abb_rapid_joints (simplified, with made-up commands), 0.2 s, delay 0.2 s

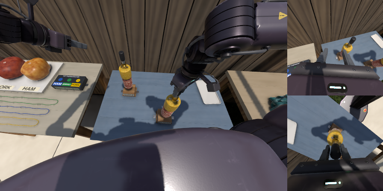R joints 146 57 -124 140 -79 30 144, 323 -214 372, 0 0 -100, -39 92 0, 35. L joints 91 66 -64 110 -66 2 -80, 577 191 491, 60 -46 -65, -60 -80 0, 48. Torso joints 765. Base. Camera 120 -12 740, 50 -10 -86, -19 -98 0
T_ROB_R: MoveAbsJ [146.1,57.3,-123.8,140.3,-78.6,29.7,144.5], v10, fine, tool0;
T_ROB_R: g_MoveTo 34.5;
T_ROB_L: MoveAbsJ [90.9,65.9,-64.4,110.2,-65.8,2.1,-79.8], v10, fine, tool0;
T_ROB_L: g_MoveTo 48.2;
Set_torso [765.2];
Set_base [0.0,0.0,0.0];

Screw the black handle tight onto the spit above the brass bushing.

T_ROB_R: MoveAbsJ [146.1,57.5,-123.9,140.2,-78.9,29.6,145.2], v10, fine, tool0;
T_ROB_R: g_MoveTo 51.9;
T_ROB_L: MoveAbsJ [90.9,66.0,-64.4,110.3,-65.8,2.1,-79.8], v10, fine, tool0;
Set_base [0.0,0.1,0.0];
